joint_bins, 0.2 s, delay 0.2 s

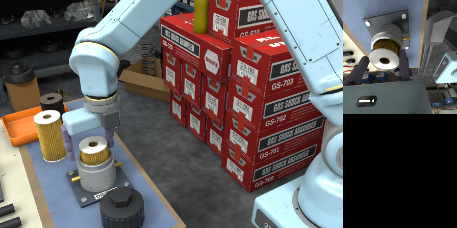R joints 55 30 21 108 -28 52 -133, 430 -304 99, 0 0 -100, -100 -5 0, 72. Torso joints 469. Base. Camera 602 270 524, -42 -74 -52, -87 50 0

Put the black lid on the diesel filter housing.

126 116 133 130 130 139 124 255 128 128 128 128
